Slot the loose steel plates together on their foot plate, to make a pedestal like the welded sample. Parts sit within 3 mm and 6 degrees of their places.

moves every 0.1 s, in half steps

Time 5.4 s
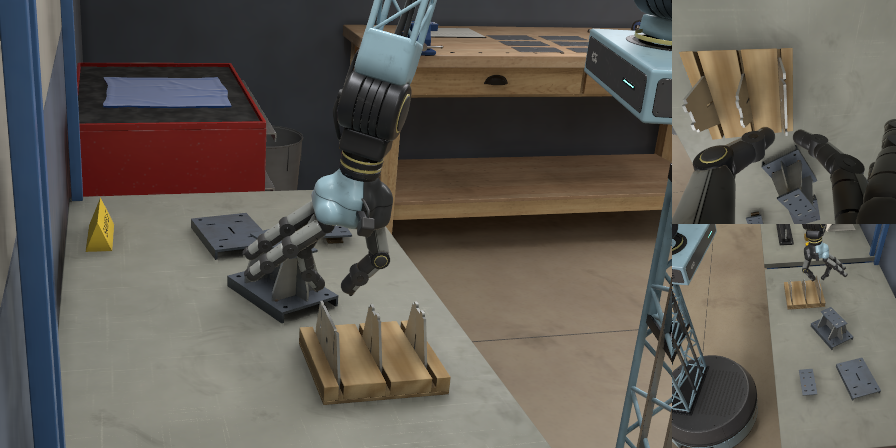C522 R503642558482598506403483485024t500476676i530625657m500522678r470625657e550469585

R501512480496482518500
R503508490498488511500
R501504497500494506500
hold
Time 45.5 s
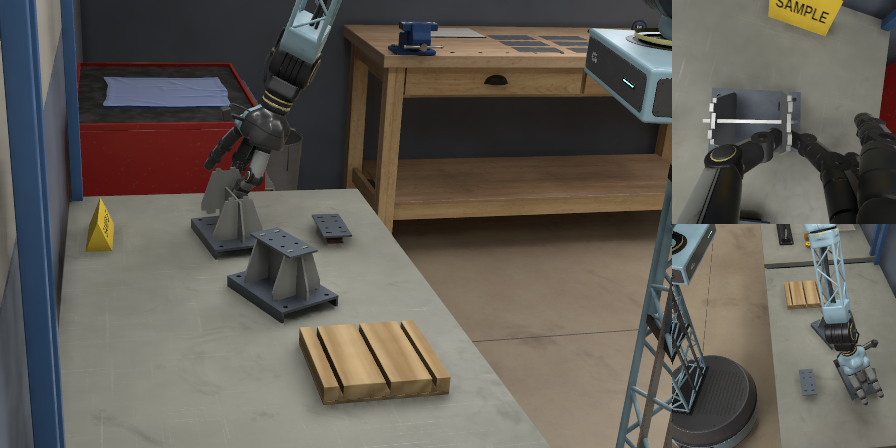C522 R454653690460591494463489592000t500488674i530600675m500508677r470600675e524496643

R501518497500506500500
R501526497500508500500
R502526499500508500500
R502518499500506500500
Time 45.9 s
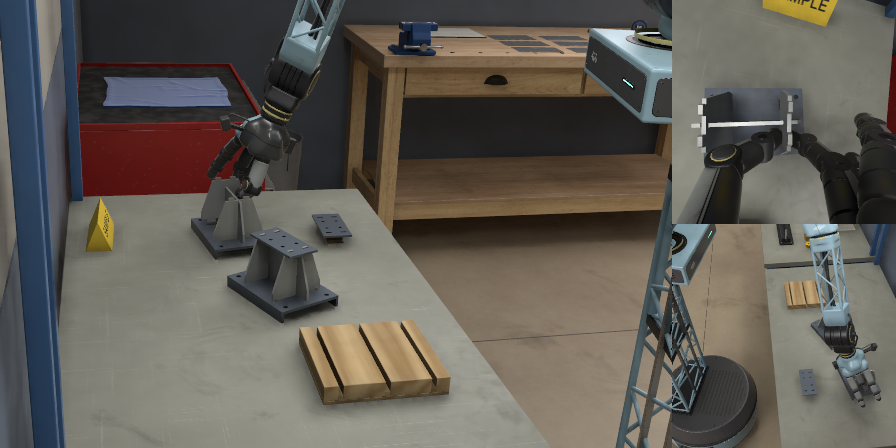C522 R454658689460591496468490594000t500488674i530600675m500508677r470600675e523499642

R502510499
R500504500502496499500
R499500503502488499500
R498502505500484500500
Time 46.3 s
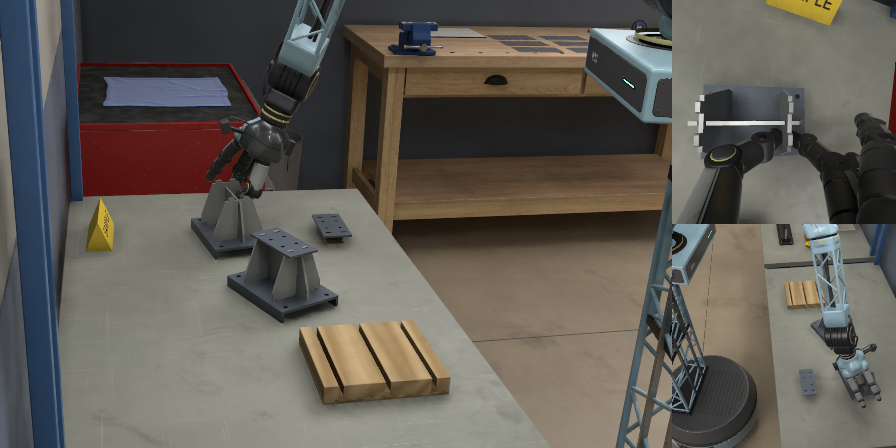C522 R453659690460592495463489592000t500488674i530600675m500508677r470600675e523501643

R498502505500480500500
hold
R500500500500500500500
R501500497500510500500
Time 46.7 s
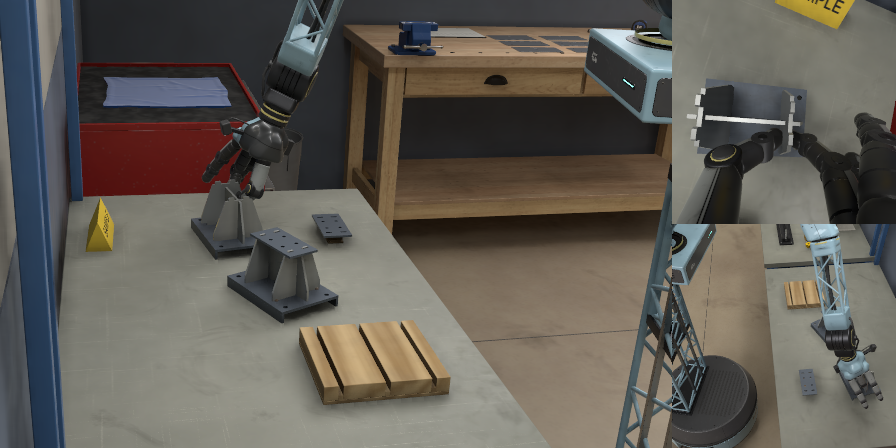C522 R453659690461592493459489590000t500488674i530600675m500508677r470600675e523502644

R503500497500516500500
R503500497500516500500
hold
hold
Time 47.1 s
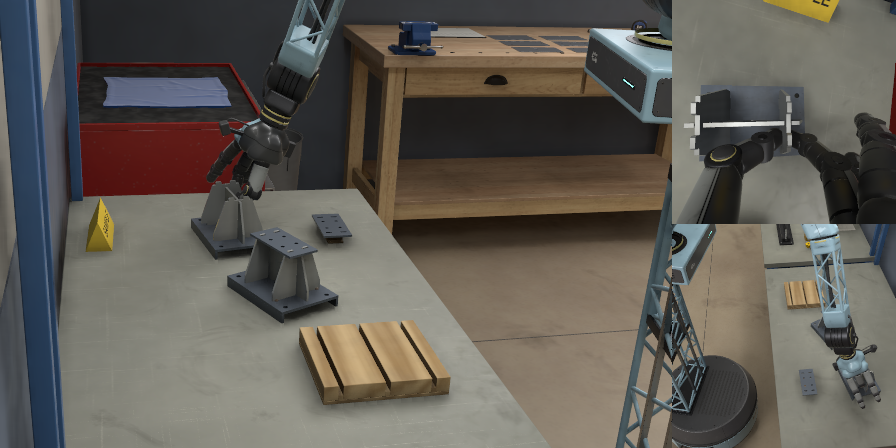C522 R454660690460592497467489594000t500488674i530600675m500508677r470600675e523501643

hold
R500504500498496501500t500521489m500469483
R501506502499492503500t500507497m500489495e498510505
R501506502499492503500t500499500m500499500
R500502500m500501500
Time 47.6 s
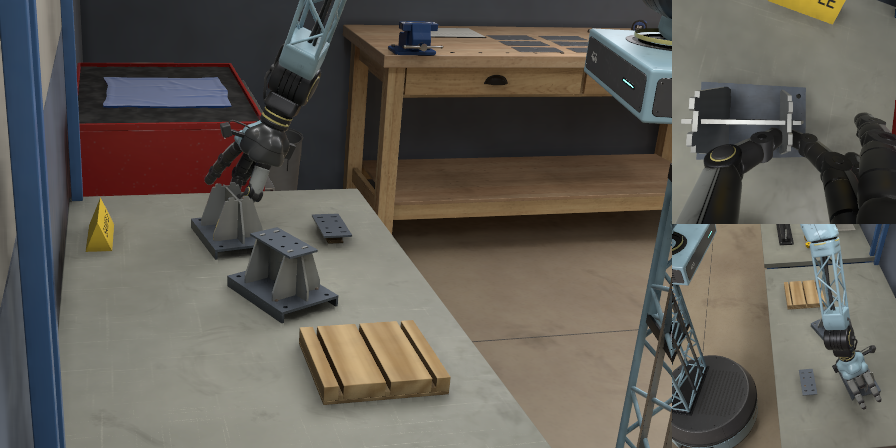C522 R454661690460591494463489592000t500487675i530600675m500509677r470600675e522503643

hold
Rt500500499m500500499
Rt500497500m500502499
Rt500496500
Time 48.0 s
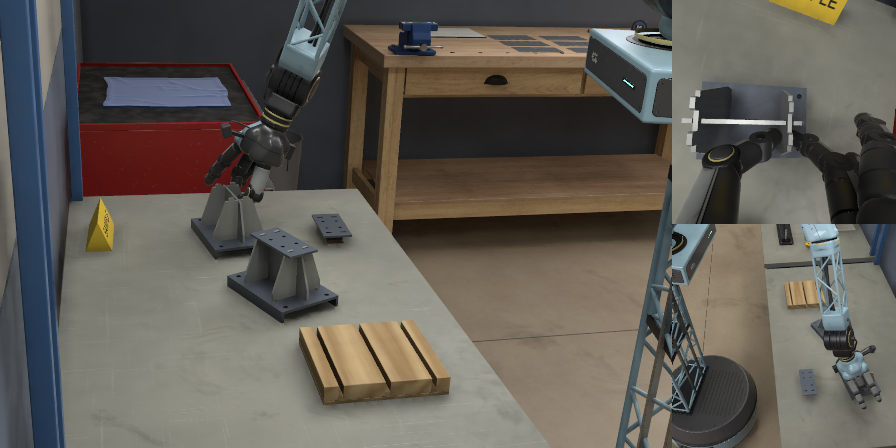C522 R453661690459591494462489592003t500485674i530600675m500511677r470600675e522503643

Rm500502500
Ri500505497m500502500r500505497
R503496501t500498501i500514491m500505501r500514491
R505482502t500494501i500514491m500508501r500515491
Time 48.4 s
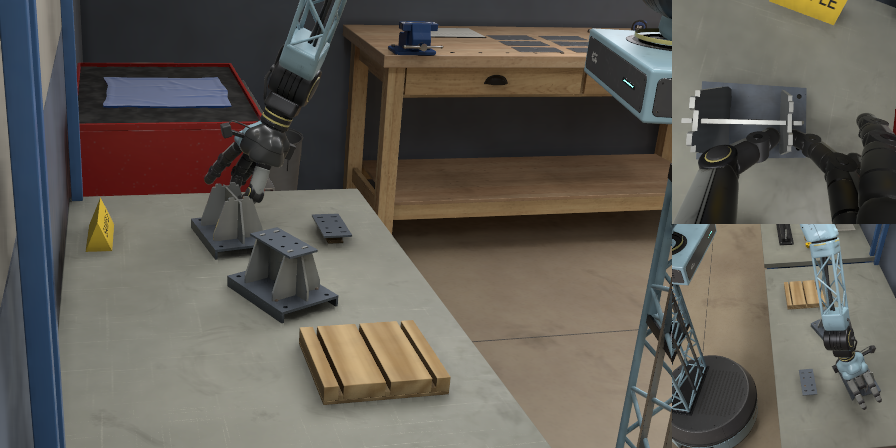C522 R453661690459591494462489592008t500482675i530602674m500513677r470602674e522503644

R510464505t500490501i500514490m500511501r500515490
R517438506t500488501i500513490m500512501r500512490
R527420509t500487500i500510492m500512500r500509493
R538414511499502498500t500487500i500507494m500512500r500506494
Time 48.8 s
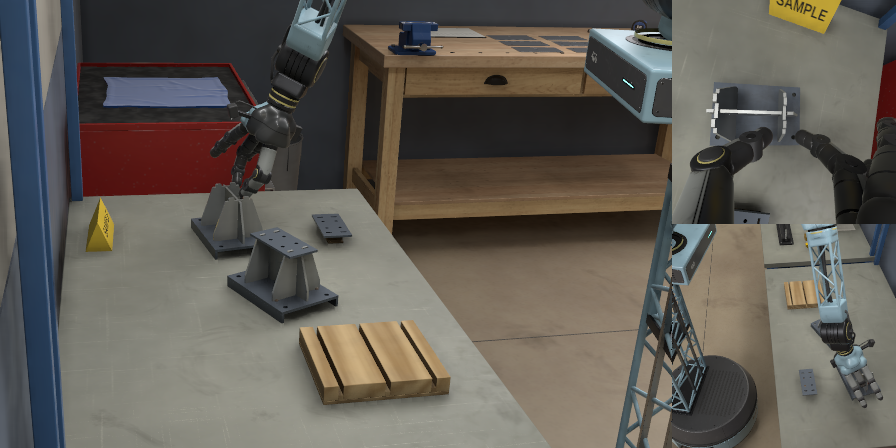C522 R456651691459591494463489592029t500473676i530620661m500525678r470619662e526492643

R555428512497504497500t500487500m500512500r500504497
R579468507496506495500t500487500m500512500e522452501
R600510506495508493500t500487500m500512500e510480505
R609534500495510493500t500487500m500512500e502498510
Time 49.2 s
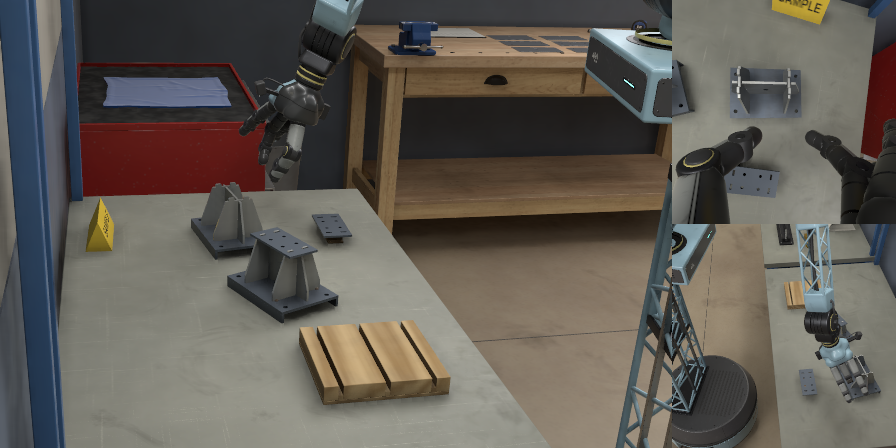C522 R473641693461592494467492594061t500456676i530624657m500541678r470625657e531481643

R609538500493510494500t500488500m500512500e499504513
R609540500493510494500t500488500m500512500e495512515
R605544502495510493500t500488500m500512500e490522514
R585556500495508493500t500487500m500512500e483540513
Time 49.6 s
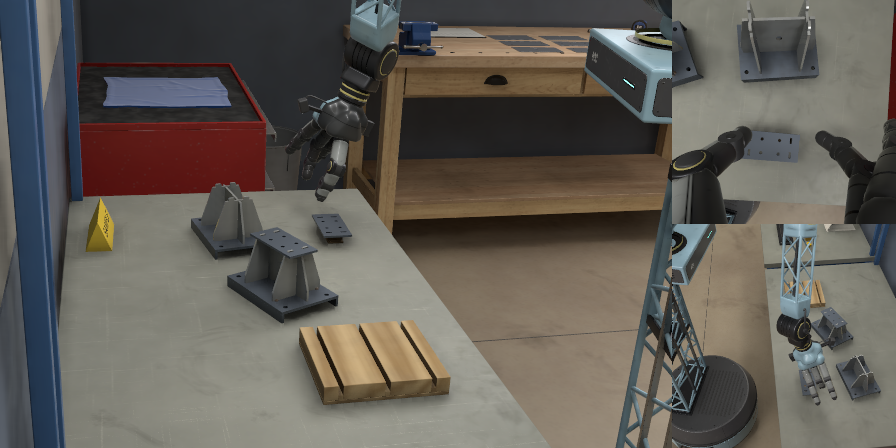C522 R496650694464593494474496596089t500443676i530624657m500556678r470625657e529484646

R564566500496506495500t500487500m500511500
R537562501t500487500m500511500
R515546501t500488500m500511500
R504524499t500487500m500512500
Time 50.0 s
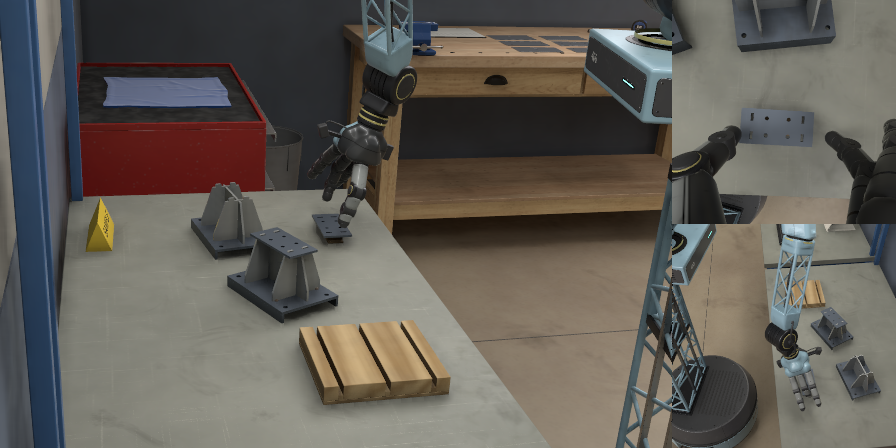C522 R504662694466594493476498597118t500428676i530624657m500569679r470625657e525494648

hold
Rm500505499
Rt500499499
hold
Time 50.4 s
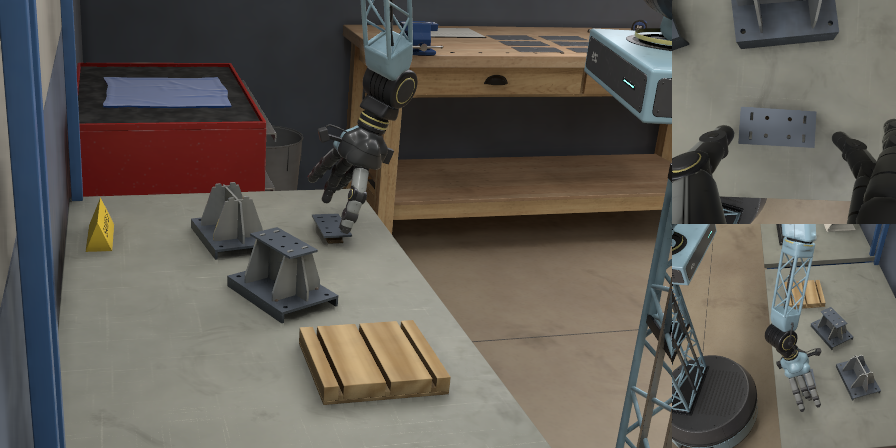C522 R505663694466594493476498597134t500420676i530624657m500578678r470625657e525495649

hold
Rt500499500
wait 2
R495502491
R487504483500502500500
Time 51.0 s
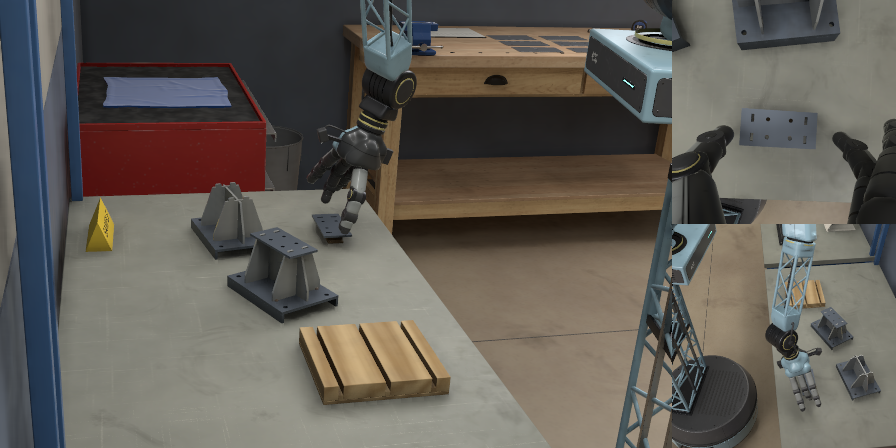C522 R504664693466594493476498597135t500420676i530624657m500578678r470625657e525495648

R488514485
R495524493e490526491
R500530500
R500526500
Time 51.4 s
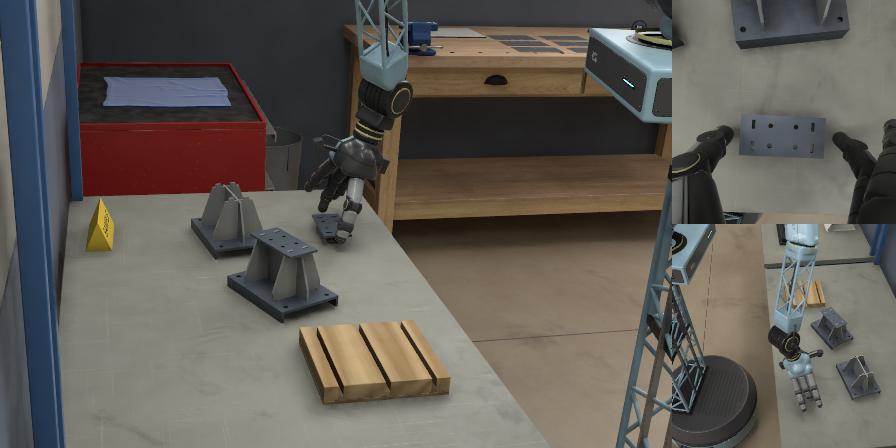C522 R503669691466594493477499597135t500420676i530624657m500578678r470625657e524499646

R500514500
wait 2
Rt500503500m500498500
Rt500506500m500494500
Rt500509500m500491500
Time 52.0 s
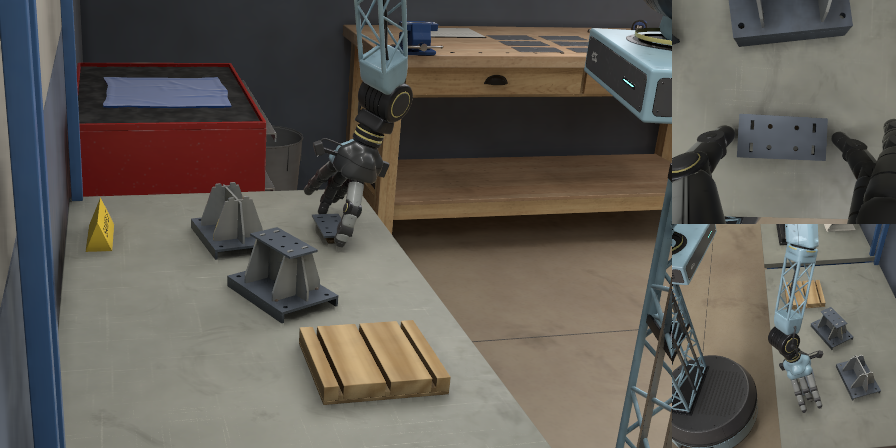C522 R503670691466594493477498597133t500421676i530624657m500577678r470625657e523501647

Rt500511500m500489500
Rm500494500
Rt500499501m500498501
Rt500498501i500497502m500492501r500498501
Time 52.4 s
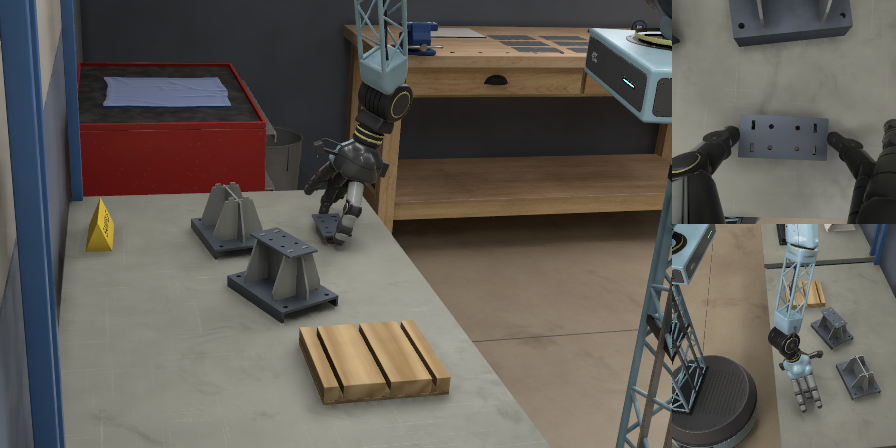C522 R503670691466594493477498597118t500429676i530624657m500569678r470625657e523501647

Rt500503502i500493506m500485502r500494505
Rt500507502i500492506m500483501r500493506
Ri500492506m500487501r500492506
Rt500513501i500492506m500484500r500492506
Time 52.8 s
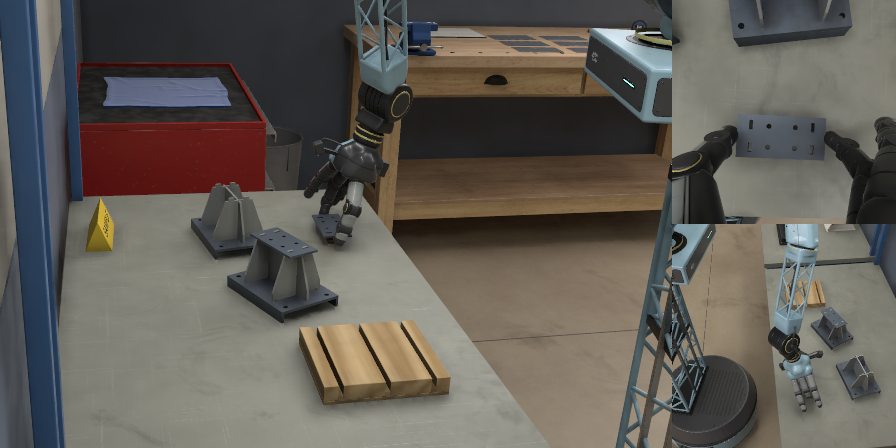C522 R503670691466594493477498597115t500426677i530616663m500565679r470618663e523501647

Ri500492505r500492506
Ri500492505r500492505
Rt500511501i500492505m500483500r500492505
R500486500i500492505r500492505
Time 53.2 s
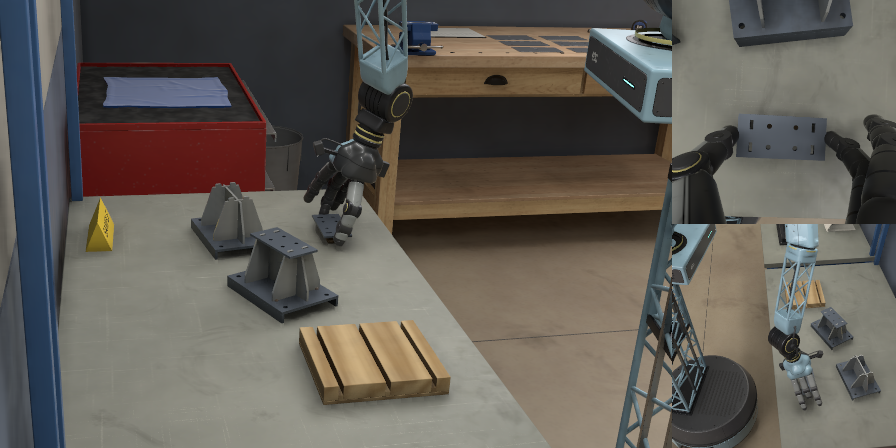C522 R503670691466594493477498597115t500428676i530607669m500565678r470607670e523501647

R500468500i500492504r500492505
R500444500i500492504r500492504e517446494
R500422500i500493504r500495502e526426490
R493410498e534414494
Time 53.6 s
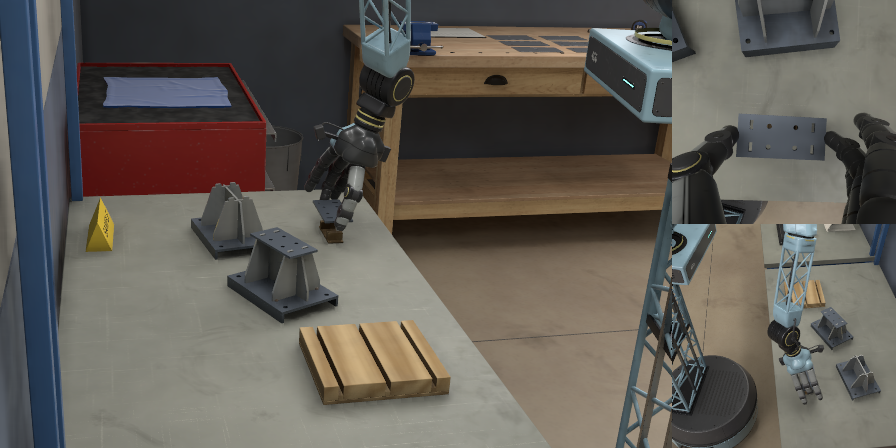C522 R503659691466594494477498597114t500428676i530598675m500565678r470598675e526491646

R486408497499498498500r500496501e539410496
R463416492499496498500
R441428485499494498500
R418452481499490498500
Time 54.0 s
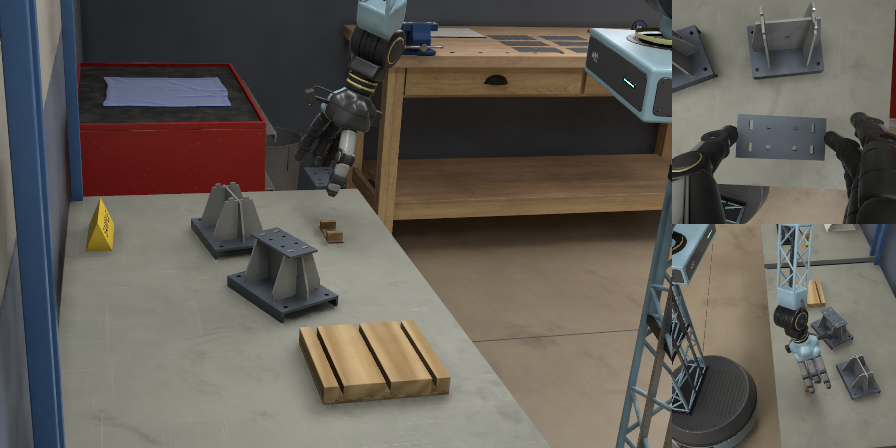C522 R496641689466594493475498597115t500427676i530595676m500565678r470594676e534474644

R405474480502490499500e501498480
R399490480502490499500e488520473
R397498476500488500500e481530473
R399500475500488500500e480536473
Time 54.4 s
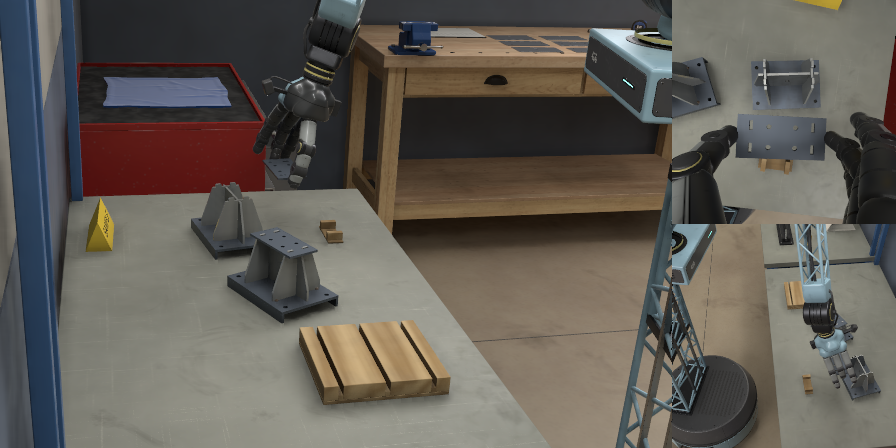C522 R475638684468594490467498594115t500427676i530595676m500565678r470594676e533476640

R403502478500490500500
R407508479500492500500
R420516480500492500500
R446524488501494502500
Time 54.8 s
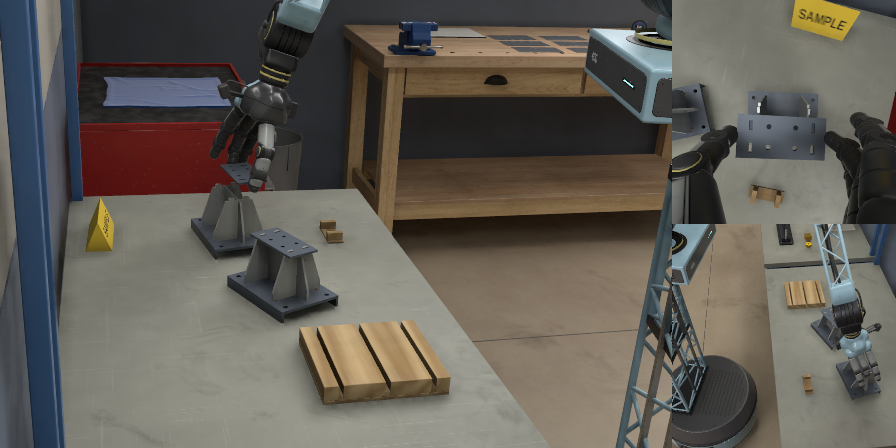C522 R456640680471595488460499592115t500427676i530595676m500565678r470594676e528487634

R473524495
R493514498
R500504500
hold
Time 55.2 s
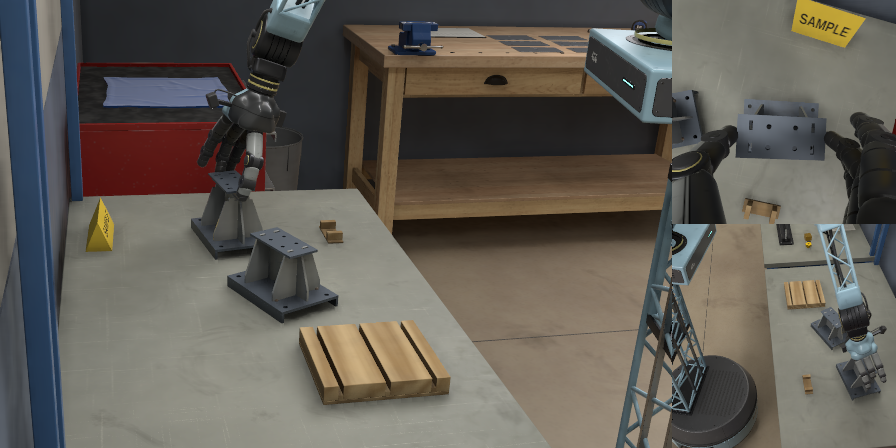C522 R452644679470595488459499591115t500427676i530595676m500565678r470594676e526491634

hold
hold
hold
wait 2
R503506497
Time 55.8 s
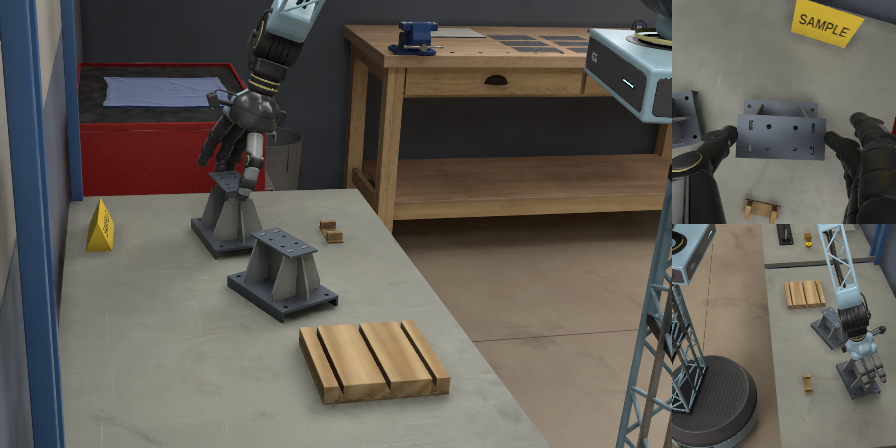C522 R452644679469594488460498591115t500427676i530595676m500565678r470594676e526491634

R507512495501500502500
R505516496
R501512497
R499510498
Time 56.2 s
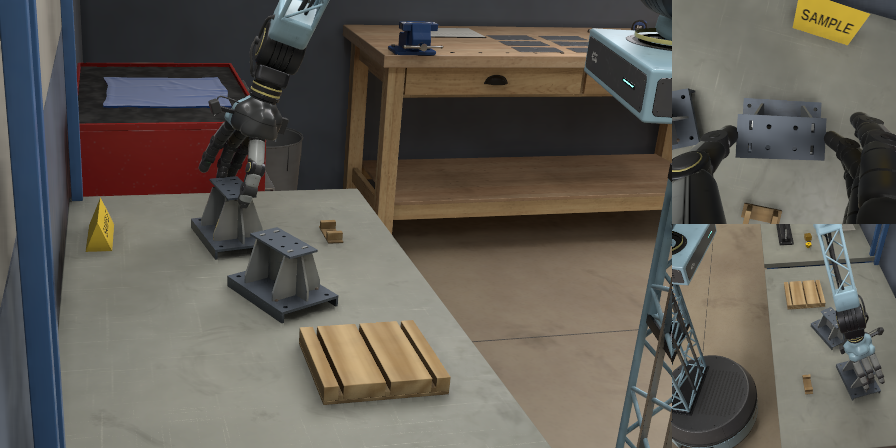C522 R453647678469594488460498591115t500427676i530595676m500565678r470594676e525492635

R500506500
R501502502
R501502502
R500502504
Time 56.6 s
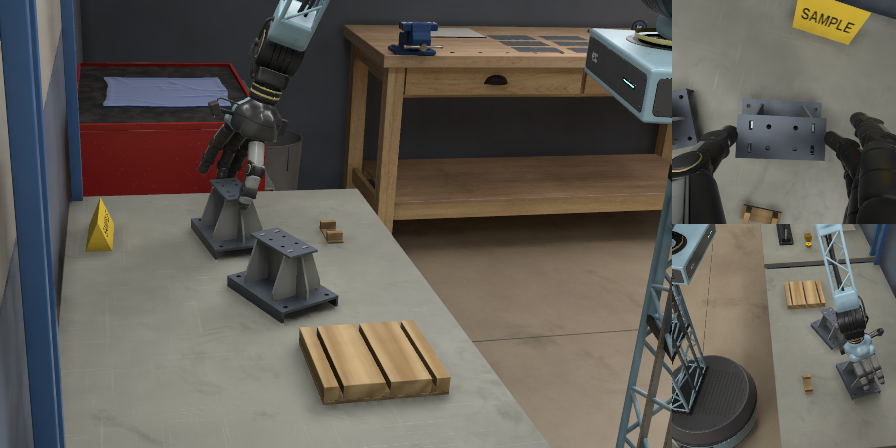C522 R453648678469594488460498591115t500427676i530595676m500565678r470594676e525493635

hold
R500502504
hold
R500500500
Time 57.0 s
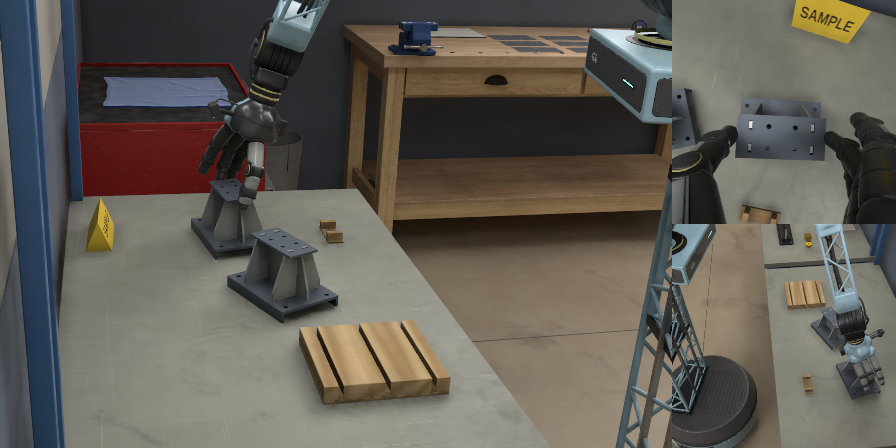C522 R453648679469594488460498591115t500427676i530595676m500565678r470594676e525494636

R502500499
hold
R502500499
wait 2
R500502500t500509501m500488501
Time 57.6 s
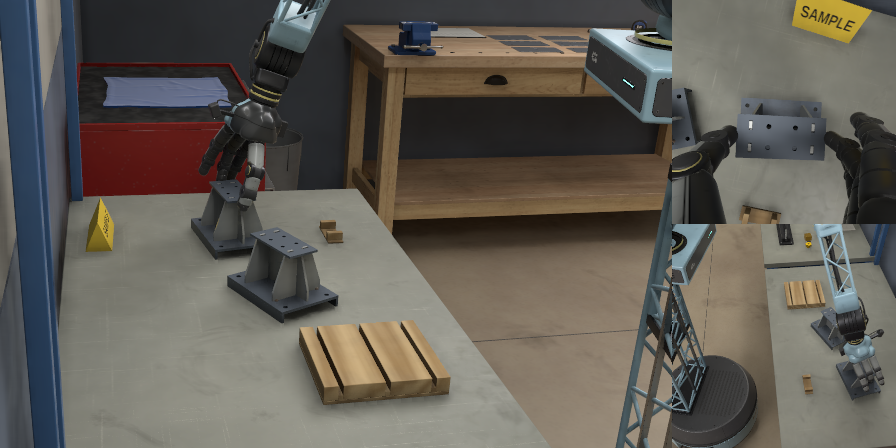C522 R453649679469594488460498591115t500427676i530595676m500565678r470594676e525494636

R501502497t500503500m500496500
R501502497t500499500m500501500
hold
Rt500499500
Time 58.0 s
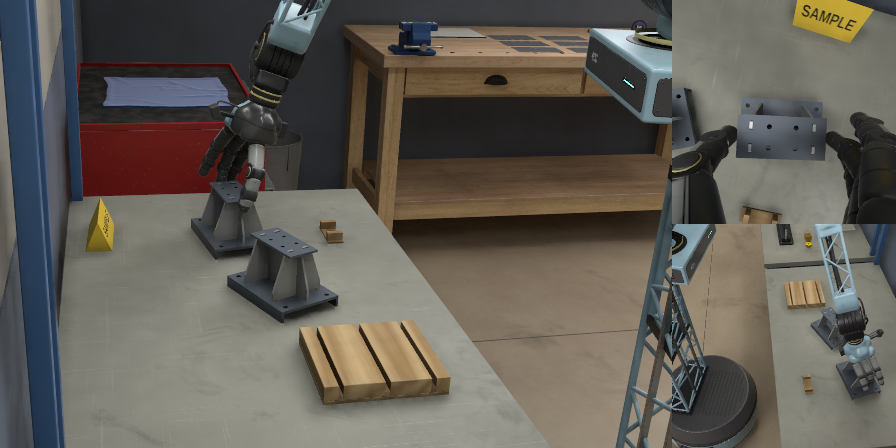C522 R453649678469594488460498591118t500425676i530595676m500567678r470594676e525494636

R500496500t500499500m500500501
R500484500t500496500i500502499m500503500r500502499
R501468502t500493501i500511494m500508500r500511495
R508448504t500492500i500517491m500510499r500520489
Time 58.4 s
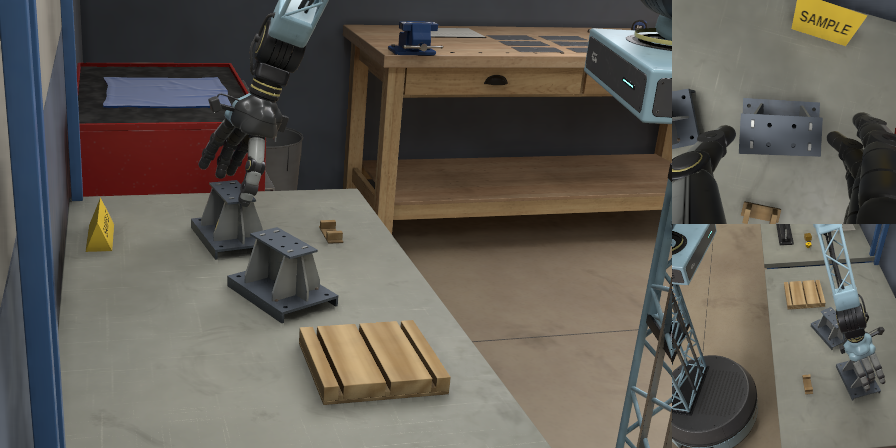C522 R453645679469594488460498591129t500420676i530601674m500572678r470600673e526492635

R517430506i500519489m500508500e524442495
R527422509t500498500i500516489m500504500r500515490e531432497
R533426514i500510492r500511492
R528442511t500501500r500509493
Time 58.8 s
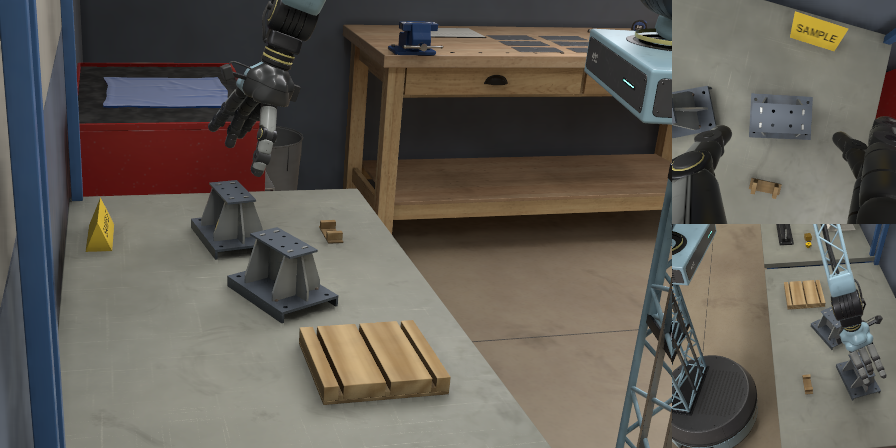C522 R459629681468594489460497591138t500416676i530617663m500578678r470619661e532478634

R519460506t500503500i500508493r500507495
R510480503i500509492
R505492502t500502500
Ri500504496
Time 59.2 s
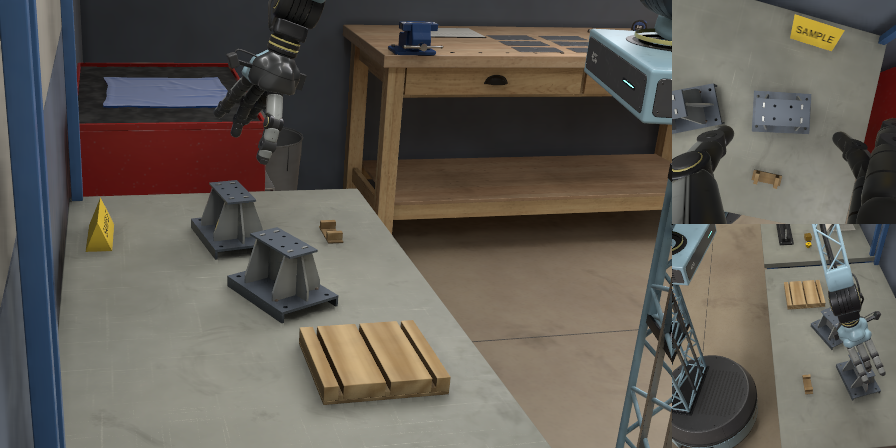C522 R461625681469594488460498591135t500420676i530624658m500578678r470624657e534474633

Ri500502498
Ri500502498
Ri500503497
hold
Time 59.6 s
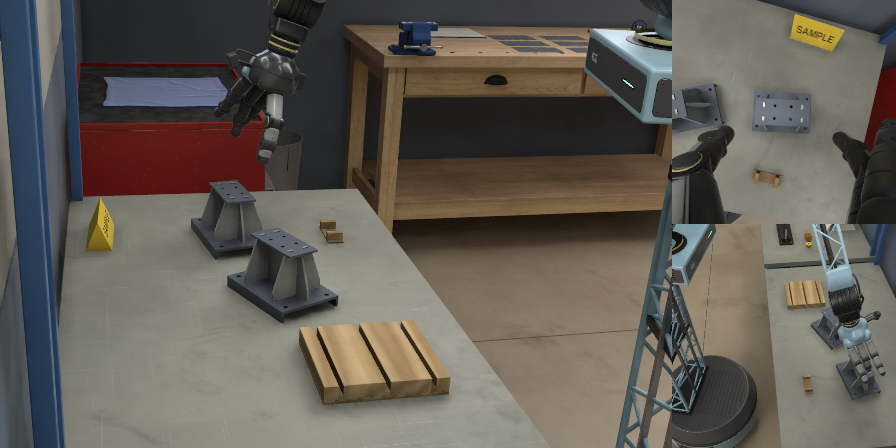C522 R461625681469594488460498591135t500420676i530623659m500578678r470624657e534474633

hold
hold
hold
hold
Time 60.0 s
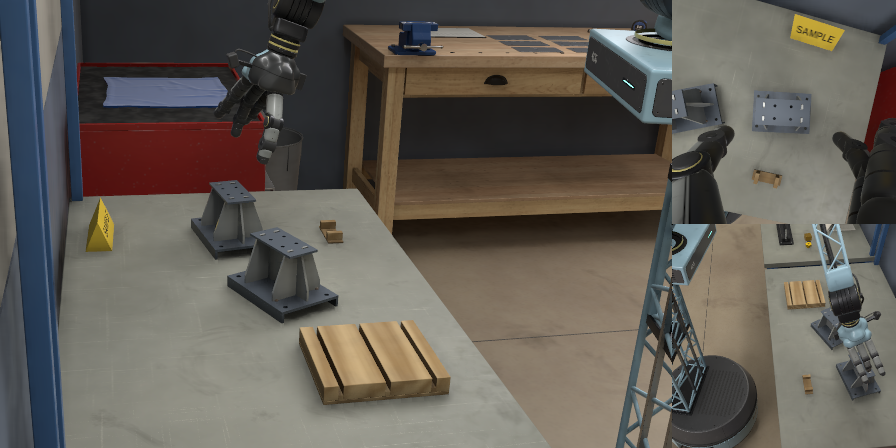C522 R461625681469594488460498591135t500420676i530622659m500578678r470624657e534474633

done
